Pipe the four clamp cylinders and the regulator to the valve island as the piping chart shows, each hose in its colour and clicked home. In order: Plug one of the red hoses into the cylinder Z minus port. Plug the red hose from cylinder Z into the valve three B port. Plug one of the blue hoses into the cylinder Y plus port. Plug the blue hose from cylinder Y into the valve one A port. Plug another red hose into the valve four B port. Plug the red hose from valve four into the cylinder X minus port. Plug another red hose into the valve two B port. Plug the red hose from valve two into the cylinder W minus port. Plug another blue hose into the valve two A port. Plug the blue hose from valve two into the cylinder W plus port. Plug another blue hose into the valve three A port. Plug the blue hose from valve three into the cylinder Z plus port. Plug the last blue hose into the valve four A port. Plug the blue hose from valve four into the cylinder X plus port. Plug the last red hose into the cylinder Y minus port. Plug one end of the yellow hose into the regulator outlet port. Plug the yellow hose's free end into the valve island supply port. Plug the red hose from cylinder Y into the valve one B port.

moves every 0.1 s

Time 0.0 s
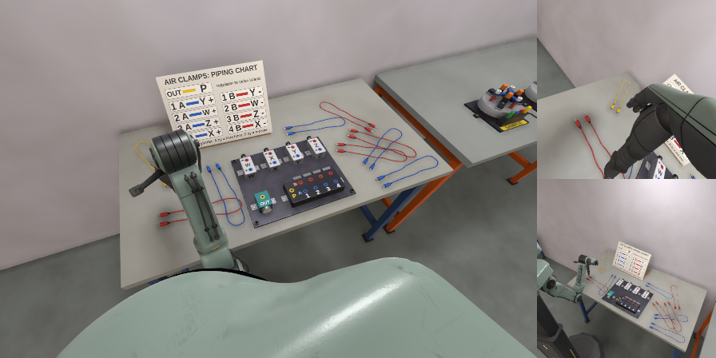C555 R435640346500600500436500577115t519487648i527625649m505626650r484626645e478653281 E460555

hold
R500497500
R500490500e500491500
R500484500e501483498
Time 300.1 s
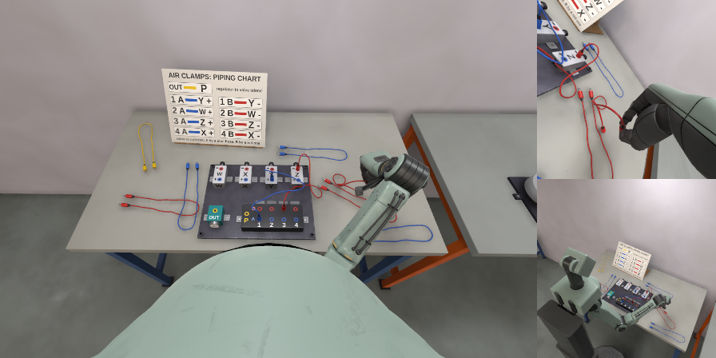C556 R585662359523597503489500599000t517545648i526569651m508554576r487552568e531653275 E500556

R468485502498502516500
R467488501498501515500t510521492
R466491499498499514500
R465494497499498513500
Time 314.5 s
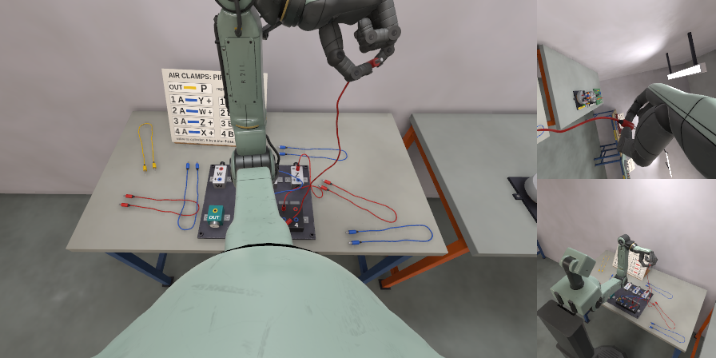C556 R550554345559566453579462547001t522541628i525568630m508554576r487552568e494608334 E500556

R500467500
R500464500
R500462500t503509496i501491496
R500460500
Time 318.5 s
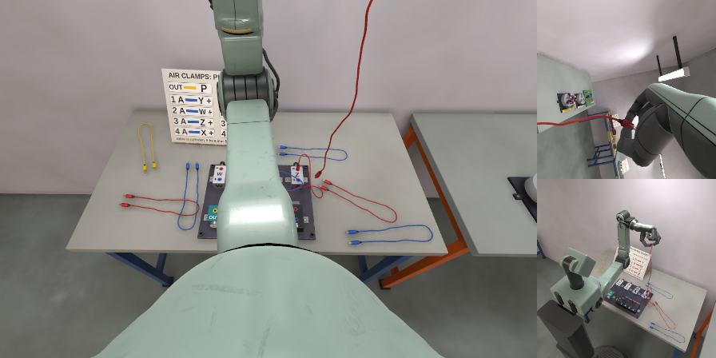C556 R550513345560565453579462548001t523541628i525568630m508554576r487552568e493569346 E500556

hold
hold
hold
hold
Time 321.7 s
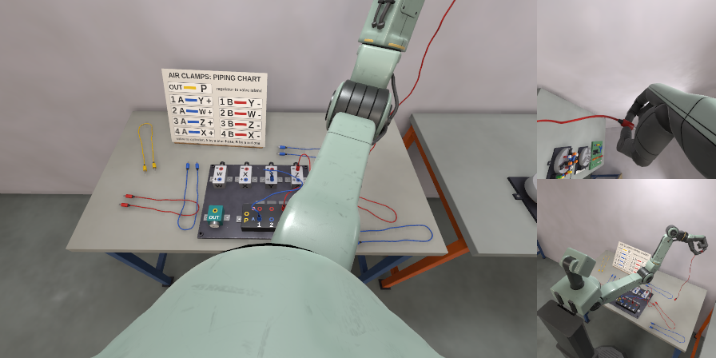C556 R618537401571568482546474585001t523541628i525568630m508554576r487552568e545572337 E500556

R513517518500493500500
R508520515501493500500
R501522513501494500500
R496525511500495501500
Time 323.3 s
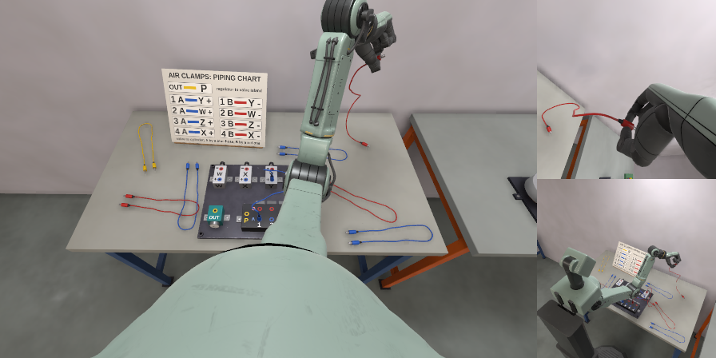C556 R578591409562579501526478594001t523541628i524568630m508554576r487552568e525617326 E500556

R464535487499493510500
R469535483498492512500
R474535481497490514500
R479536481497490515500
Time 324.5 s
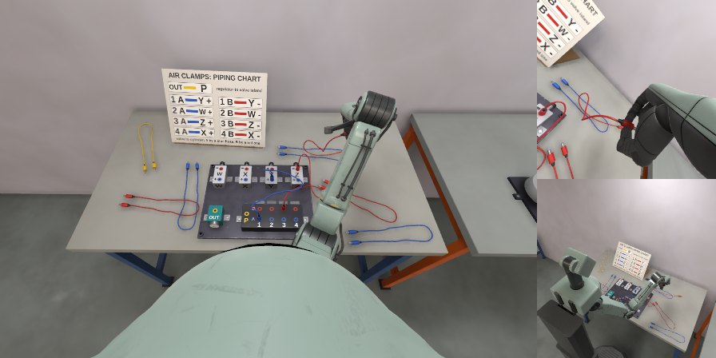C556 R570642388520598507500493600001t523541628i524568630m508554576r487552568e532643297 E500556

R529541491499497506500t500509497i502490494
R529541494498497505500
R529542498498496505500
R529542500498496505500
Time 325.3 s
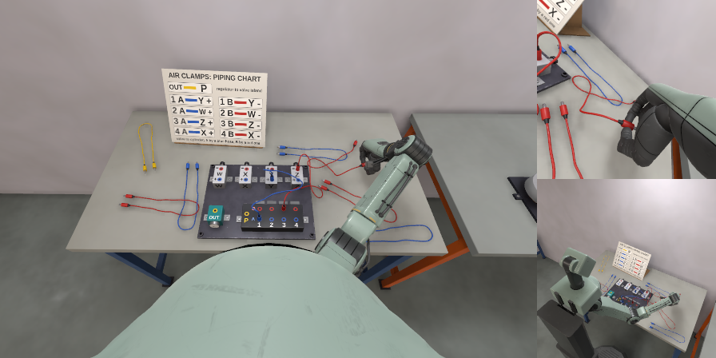C556 R594678386503600501490499599001t522541628i525568630m508554576r487552568e546639293 E500556

R526532503499499502500
R524529503500499501500
R520525503
R516520502
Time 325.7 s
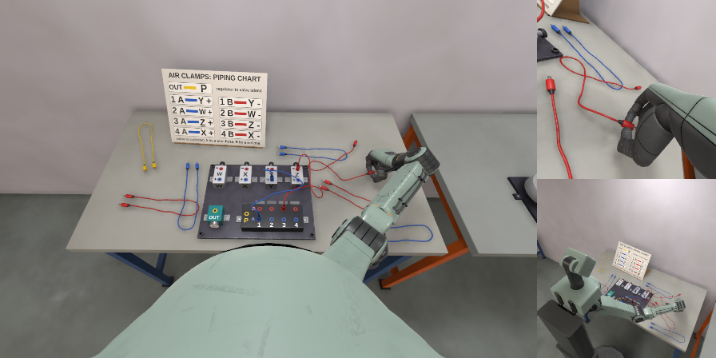C556 R606693387499600500487500599001t521541628i525568630m508554576r487552568e555631297 E500556

R510515502
R505511501
R502507501
R501504501
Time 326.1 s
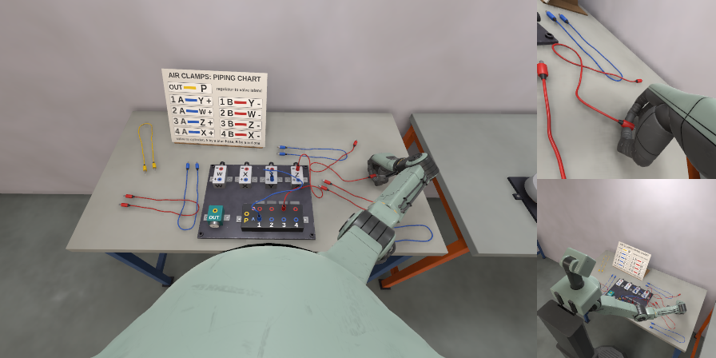C556 R609699388499600500487500599001t521541628i525568630m508554576r487552568e558627298 E500556

hold
hold
Rt501508497i501492496
Rt500503499i500497499
Rt500499500i500501500
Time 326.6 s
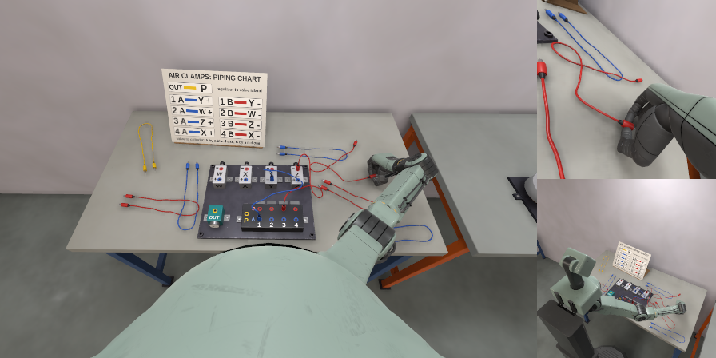C556 R609699388500600500487500599001t521541628i524568630m508554576r487552568e558627298 E500556

hold
hold
Rt500499499i500500499
Rt500497499i500502499
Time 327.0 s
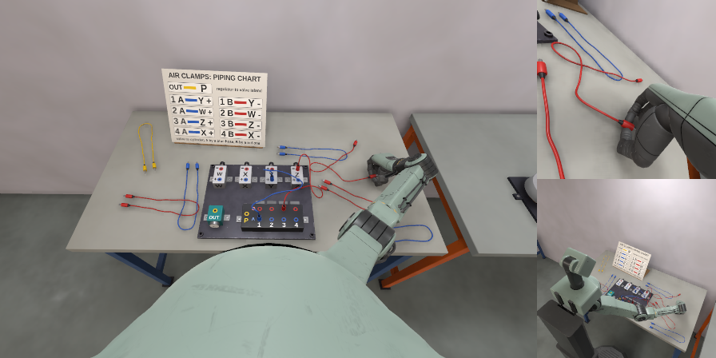C556 R609699388500600500487500599004t521539628i524570630m508554576r487552568e558627298 E500556

Rt500493501i499508499m500499503r500499503
Rt501492501i499510500m500500507r500498506
Rt501496501i499507501m500500507r500499506
Rt501500500m500500507r500499506
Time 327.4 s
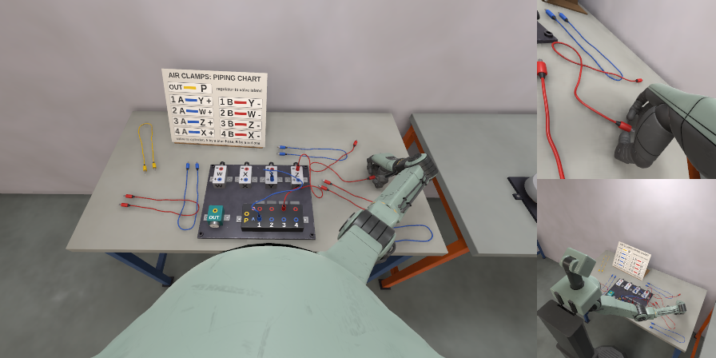C556 R609699388500600500487500599015t522532629i523579630m508553582r487550573e558627298 E500556

Rm500499506r500499506
Rm499499506r500498505
hold
R500499500
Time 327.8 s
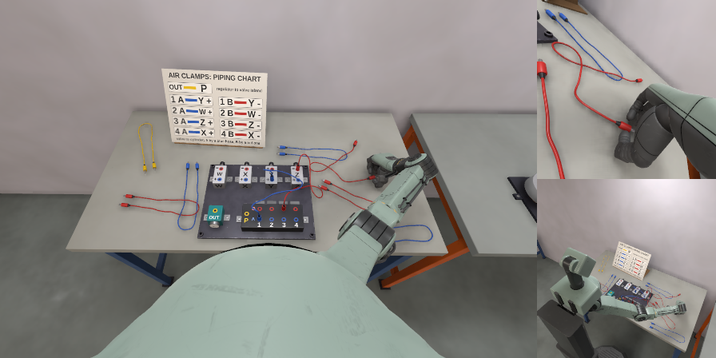C556 R609699388500600500487500599013t522533629i523579630m508552589r487549579e558627298 E500556

R500495500r500500501
R500490499
R502484500
R506478501
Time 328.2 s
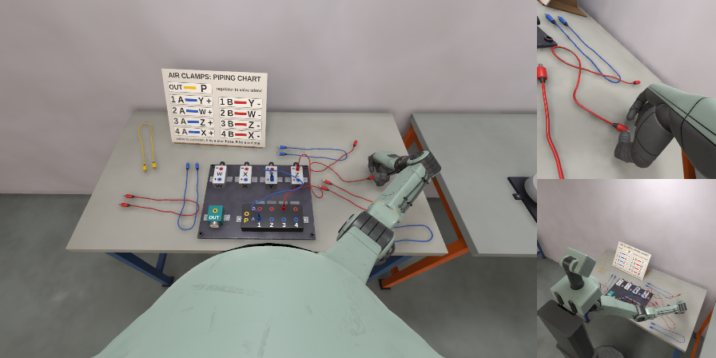C556 R609696388500600500488500599013t522533629i523579630m507552589r487549580e557628298 E500556

R509474501
R511476501
R510481501
R506487501
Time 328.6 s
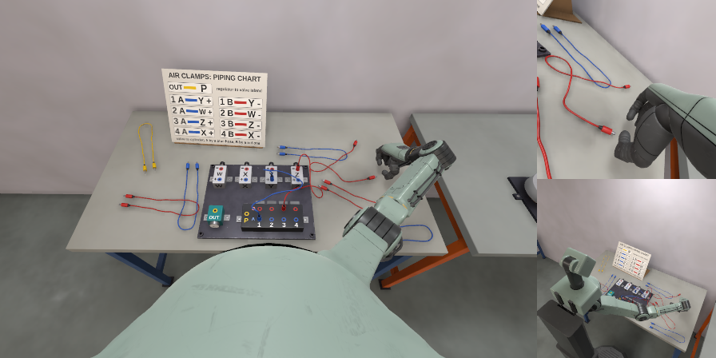C556 R614685388500600500487500599013t522533629i523579630m507552589r487549580e560625299 E500556

R503494501
hold
hold
hold
Rt500498504i499504506
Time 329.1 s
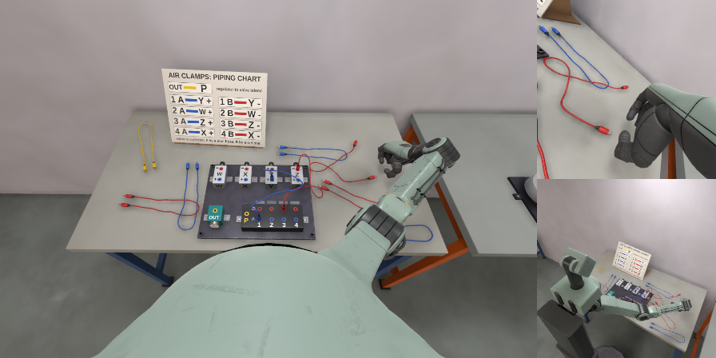C556 R614683389500600500487500599013t522533629i523579631m507552589r487549580e561623300 E500556

Rt500487514i497517516
Rt501470520i496534519
Rt501461515i498539511
Rt498467505i500524502
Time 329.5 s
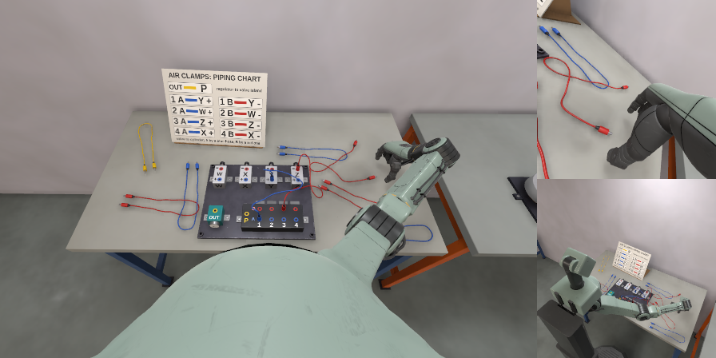C556 R614683389500600500487500599058t523505649i519613650m507552589r487549580e561623300 E500556

Rt497482499i501512498
Rt497493498i500504499
hold
hold
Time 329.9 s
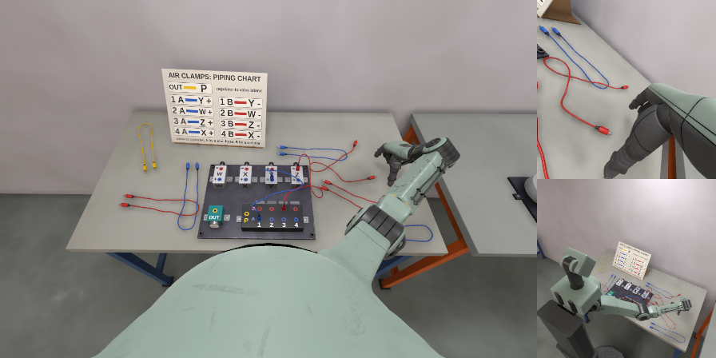C556 R614683389500600500487500599082t520487648i520625648m507552589r487549580e561623300 E500556

R499498499500497499500t500506501i500494501
R498497499500495498500t500510501i500490501
R496494500501492497500t500512501i500488501
R494492500501487497500t500511500i500489500
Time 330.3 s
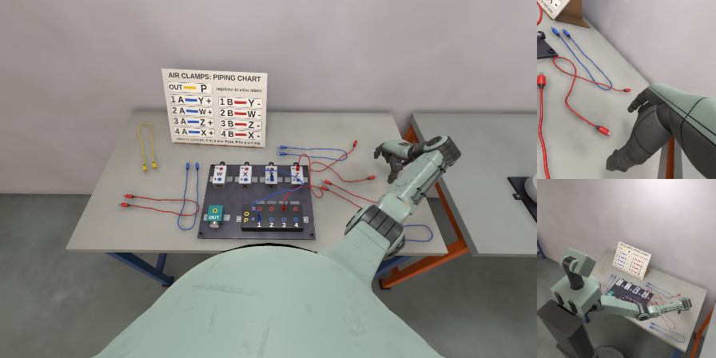C556 R613681388504600502477499597065t520498649i520613650m507552589r487549580e561624300 E500556

R493489498501483496500t500511500i500490500
R492486498502480494500t500511500i500490500
R489483497504478494500t500511500i500489500
R488480497504477494500t500511500i500489500
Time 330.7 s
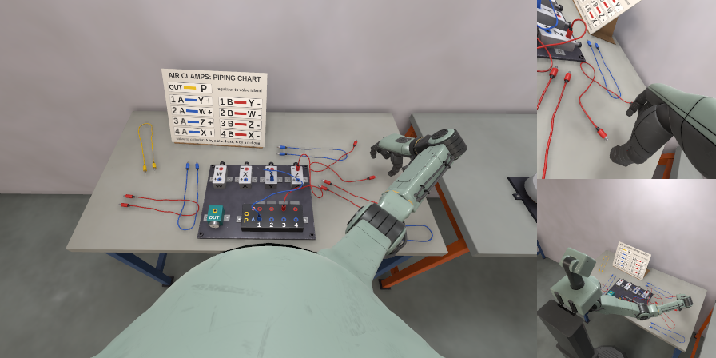C556 R609674388511599509448499585045t520511649i520600650m507552589r487549580e561623300 E500556

R488479496504477495500t500510500i500489500
R488479497505477496500t500510500i500489500
R489480497505477496500t499509500i500489500
R490481497505479496500t499509500i500489500
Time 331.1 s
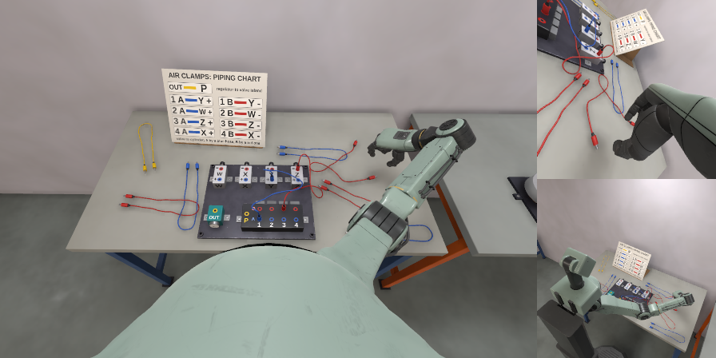C556 R605665387514597521421498562027t520523649i520587650m507552589r487549580e562622301 E500556

R492484497504483498500t500510500i501489500
R494488498503486499500t500510500i500496500
R496492499502490499500t500505500i500496500
R497496499501494500500t500504500i500497500
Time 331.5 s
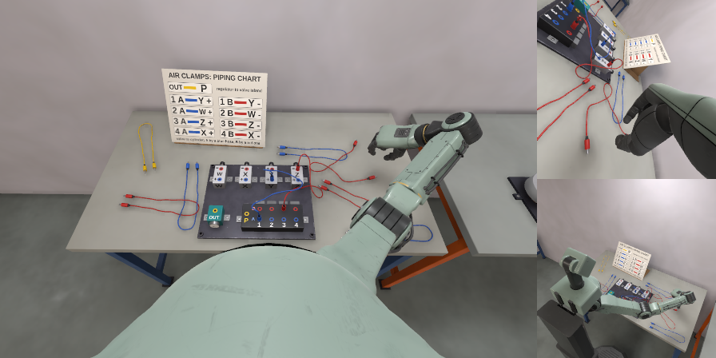C556 R602660386512595528411498545014t519533649i520580650m507552589r487549580e563619302 E500556

R498498499501497500500t500501500i500498500
Rt501507498i501493498m500500498r500500498
Rt500502500i500499500m501500500r500499500
Rt500506499i500495499m500500499r500500499
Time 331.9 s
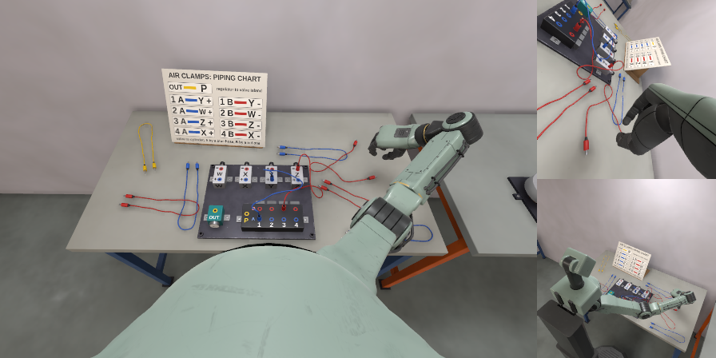C556 R602660386512595529410498544007t520537648i521575649m508552588r487549579e563619302 E500556

Rt500510498i501491498m500500497r500500497
Rt500499500i500501500m500500501r500500501
Ri499505501
Ri499507502
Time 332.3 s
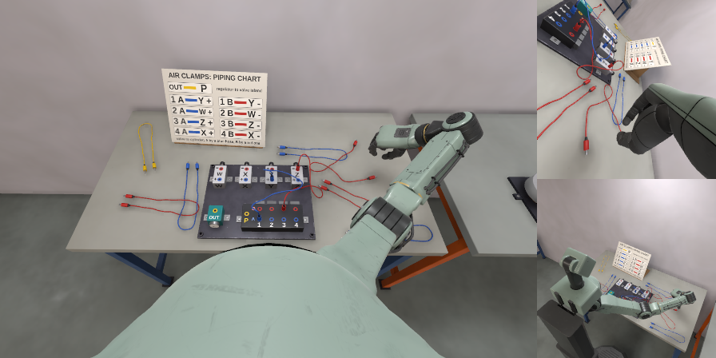C556 R602660386512595529410498544007t520538648i521575649m508552589r487548580e563619302 E500556

hold
B507500500
B518500500
R500501503 B529500500
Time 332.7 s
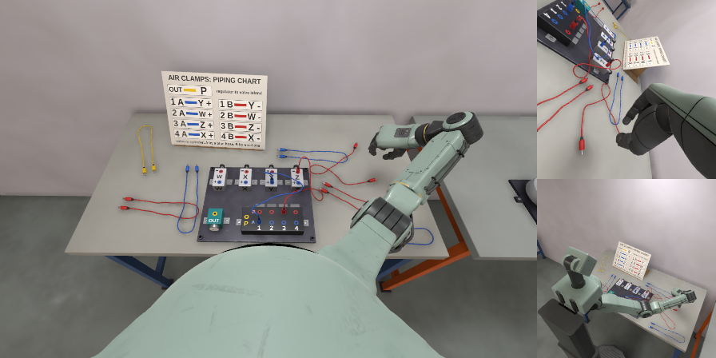C556 R602659387512595530410497544009t520536648i521577650m508552589r487548580e564619302 E500556

B539500500
B548500500
B553500500
R500500500 B554500499
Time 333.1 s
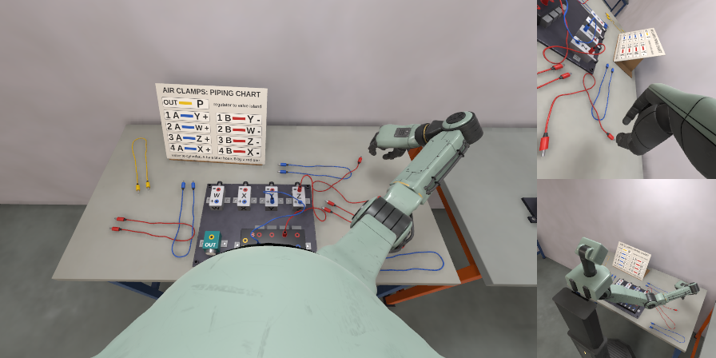C556 R602660386512595529410498544009t520536648i521577650m508552589r487548580e564619299 E500556

B552500499
B548500500
B541500500
B531500500
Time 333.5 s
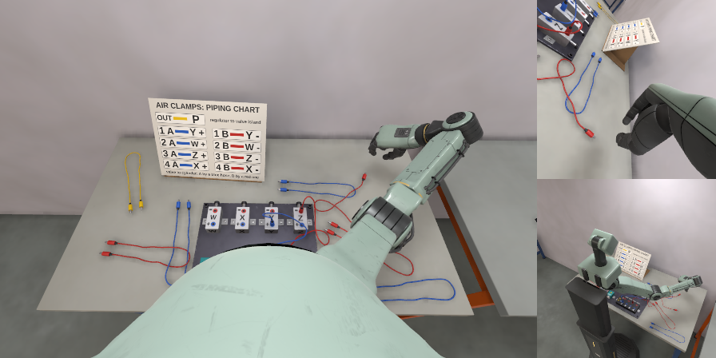C556 R602660386512595529410498544009t520536648i521577650m508552589r487548580e564619299 E500556

B520500500
hold
hold
hold
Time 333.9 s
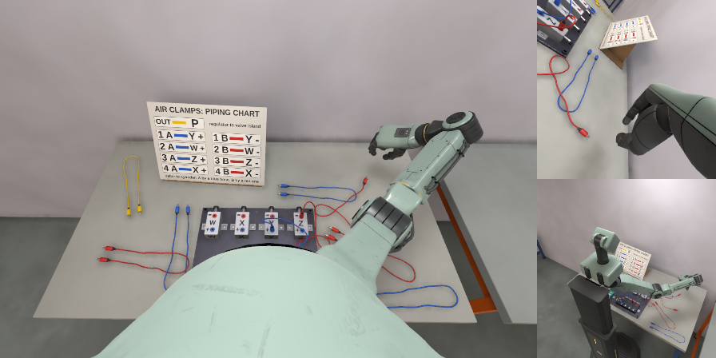C556 R602660386512595529410498544009t520536648i521577650m508552589r487548580e564619302 E500556

hold
hold
hold
hold
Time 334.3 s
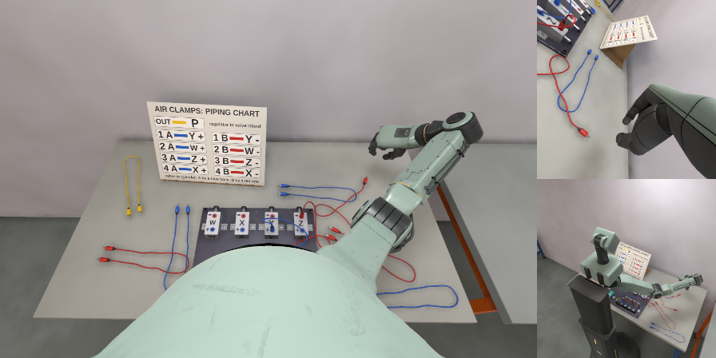C556 R602660386512595529410498544009t520536648i521577650m508552589r487548580e564619301 E500556

hold
R500502499
R500507500
R499512501
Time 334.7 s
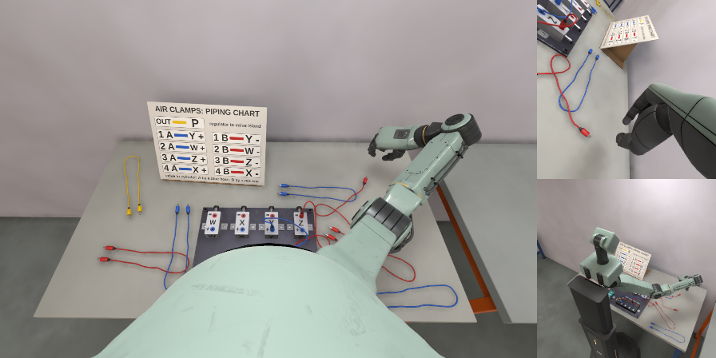C556 R602661386512595529410498544009t520536648i521577650m508552589r487548580e563619302 E500556

R499516501
R499520500
R499523499
R499521500
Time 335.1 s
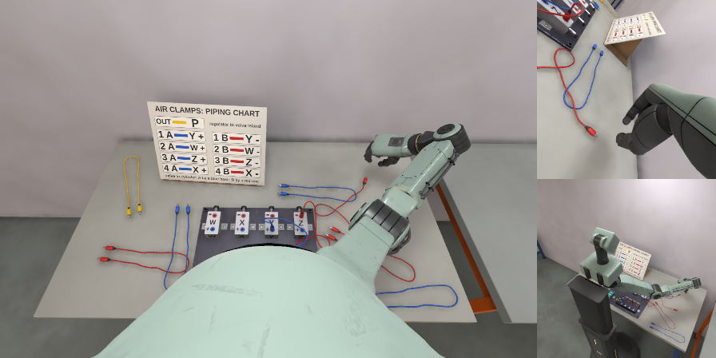C556 R601670386512595529410498544009t520536648i521577650m508552589r487548580e563620301 E500556

R500517500500500500500
R500512500
R500507500
R500503500
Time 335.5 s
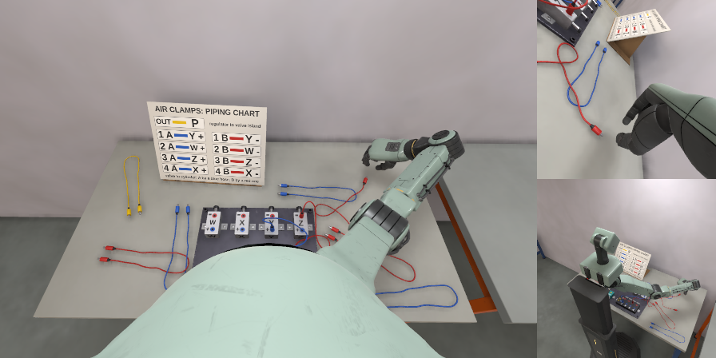C556 R601676386511595529410497544009t520536648i521577650m508552589r487548580e563621301 E500556

hold
hold
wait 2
R499503499503500499500
R498506497506500497500
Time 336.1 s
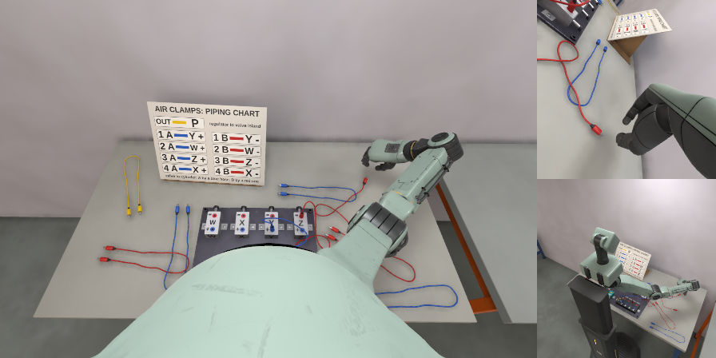C556 R601677386513594532410497544009t520536648i521577650m508552589r487548580e562622300 E500556

R497510494511501495500
R496514492516501493500
R495519490519501491500
R495521490521501489500
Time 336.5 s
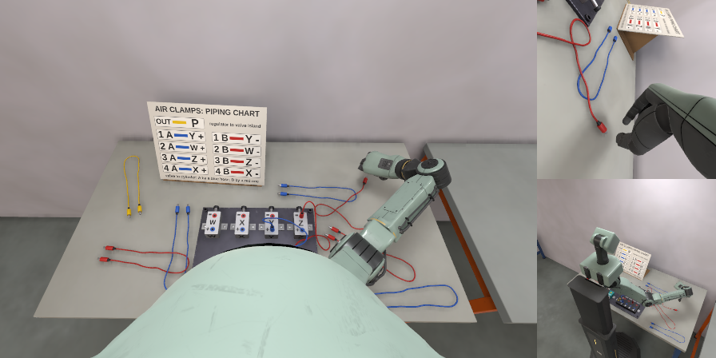C556 R600682384522584550411497545009t520536648i521577650m508552589r487548580e553637289 E500556

R496522490522501489500
R496522491521500489500
R497522492518501491500
R497520495514501493500
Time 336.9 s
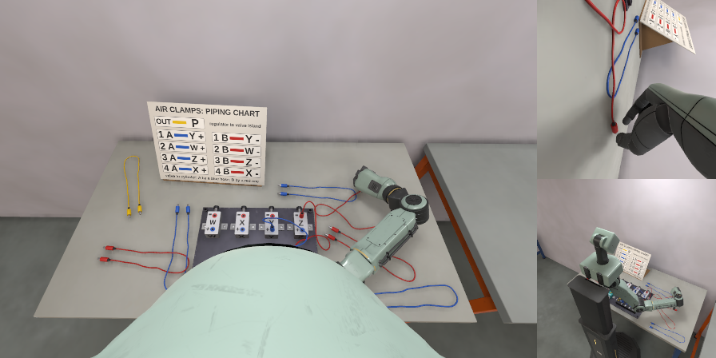C556 R599692381535558573411497545009t520536648i521577650m508552589r487548580e542649275 E500556

R498517497509500495500
R500514498506500497500
R500510499
R499506500502500499500
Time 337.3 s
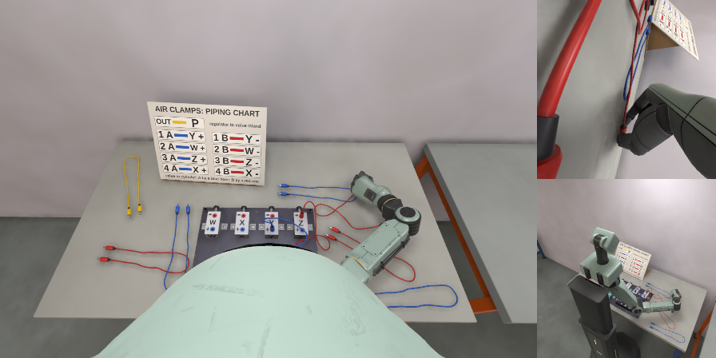C556 R599696380537551578411497545009t519536648i521577650m508552589r487548580e540651272 E500556

R499505500
Rt501499501
hold
Rt502499501
Rt502501500i500499500
Rt501505500i500495500
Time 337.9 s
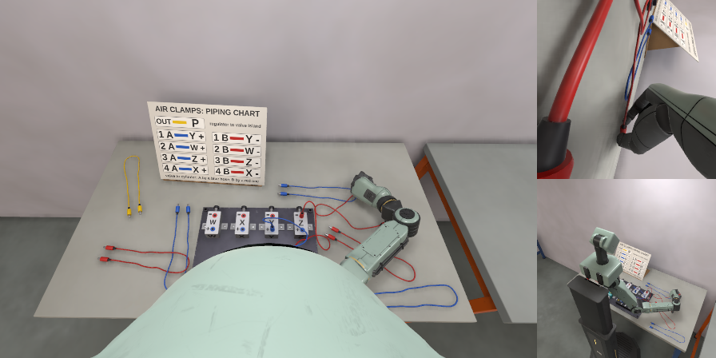C556 R599696381538549579411497545009t518536649i521577650m508552589r487548580e539652272 E500556

Rt501506500
Ri501494500
Rt501505500i501493500
Rt501505500i501492500
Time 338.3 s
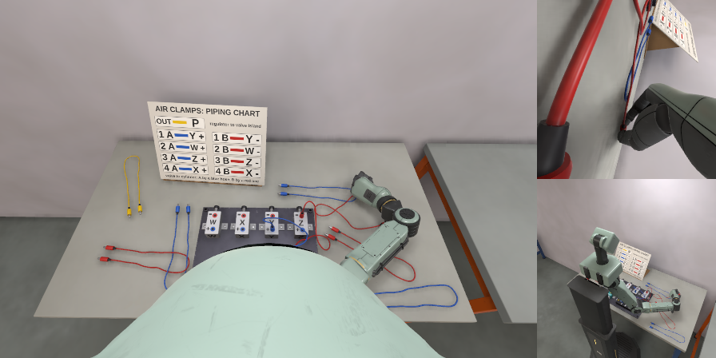C556 R599696381537549579411497545002t519542649i521575651m508552589r487548580e540652272 E500556

Rt501505500i501491499
Rt501503499i501492498
Rt502510496i503485495m500500498r500500497
Rt502518493i504477491m500500496r500500496
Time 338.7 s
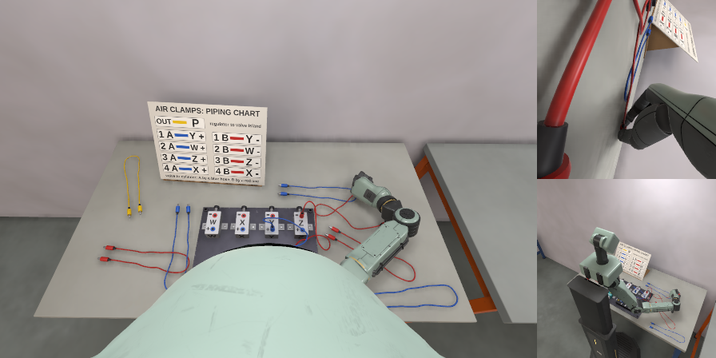C556 R599696381537549579410497544000t519545648i521573652m508552588r487548579e540652272 E500556

Rt503520492i505474490
Rt502519493m500500496r500500496
Rm500500496
R501502500m500500496r500500497
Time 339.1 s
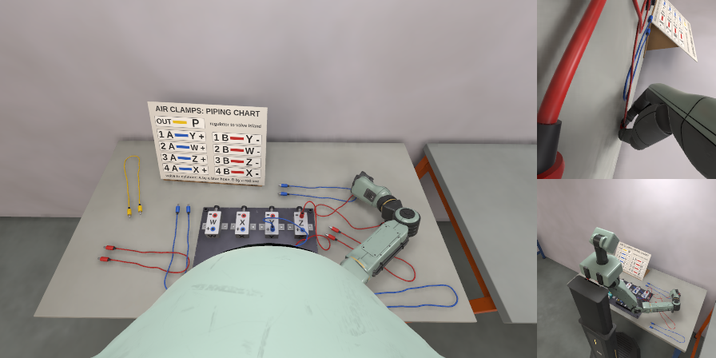C556 R599696381537549579411496544000t519546648i523572651m508552583r487548574e540651273 E500556

R500497499m500500496r500501497
R500489499
R500481500t504516495i501478492m500500496r500501497
R500481501t504510497i499484494r500501497
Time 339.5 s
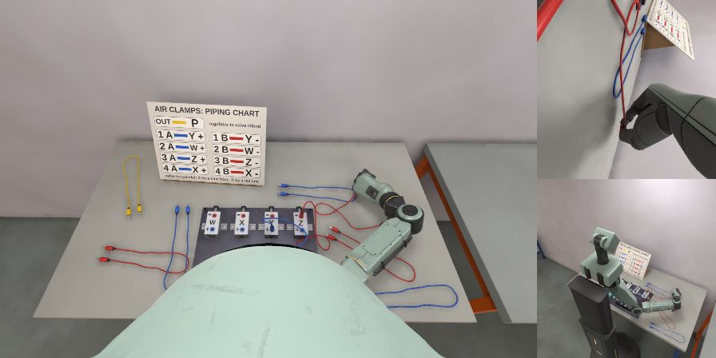C556 R599690380537550578411497545000t517545648i523571651m508552579r487549571e538652272 E500556

R499487500t505507498i499487496m500501497r500501497
R500493501i501488496m500501498
Rt504510497r500501498
Rt502511497m500501499r500502499
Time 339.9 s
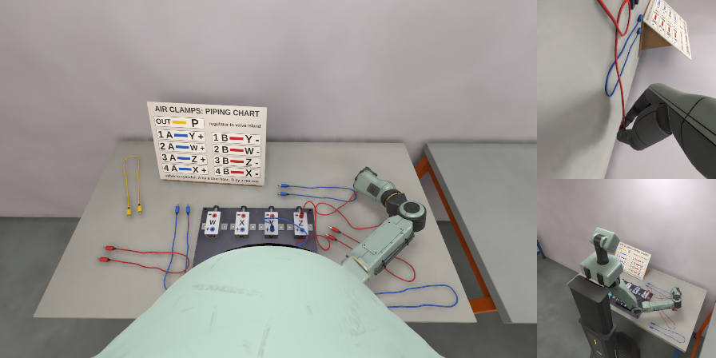C556 R599688380537550578411497545000t521543649i521570651m508553576r487551568e538652272 E500556

hold
R500499499
hold
R500500500
hold
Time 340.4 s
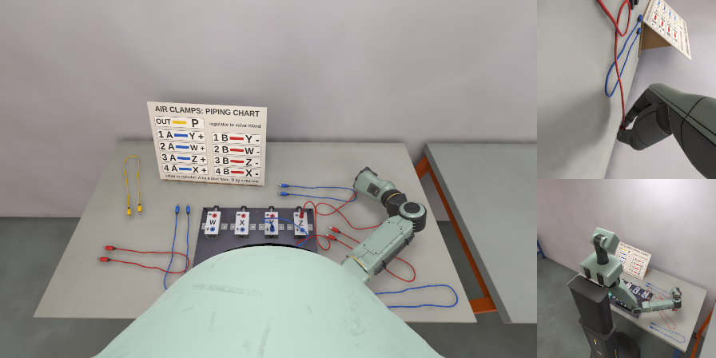C556 R599687380537550578411497545000t521543649i521570651m508554576r487552567e538652272 E500556

R500497500
R500493500
R500489500
R499486500
